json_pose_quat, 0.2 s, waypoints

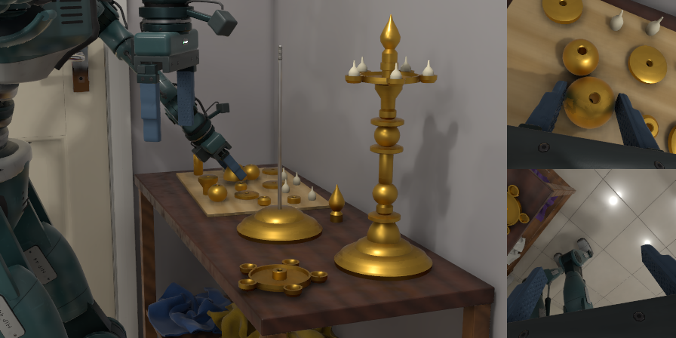R 301 -389 1020, 0 0 -100, -33 -94 0, 110. L 423 480 756, 60 21 -77, 34 -94 1, 57. Base. Camera 341 -1462 1199, 6 97 -22, 100 -7 0
{"right": {"position": [0.301, -0.389, 1.020], "rotation": [0.002, -0.986, 0.168, -0.002], "gripper": 0.110}, "left": {"position": [0.423, 0.480, 0.756], "rotation": [0.054, -0.926, -0.163, -0.336], "gripper": 0.057}, "base": [0.000, 0.000, 0.000]}

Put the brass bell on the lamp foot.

{"left": {"position": [0.430, 0.437, 0.836], "rotation": [0.056, -0.925, -0.169, -0.336], "gripper": 0.047}}
